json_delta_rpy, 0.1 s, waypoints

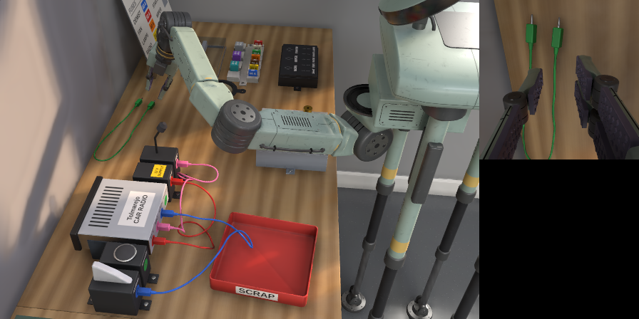R 814 -182 100, 35 -17 -92, -93 10 -37, 32. Base. Camera 418 1075 960, 9 -74 -66, -99 -12 0

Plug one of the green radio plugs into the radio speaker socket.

{"arm": {"position": {"x": 14.1, "y": -26.5, "z": -17.0}, "rotation": {"roll": -0.6, "pitch": 4.0, "yaw": -4.0}}, "base": {"forward": 0.0, "left": 0.6, "turn_left": 0.0}}
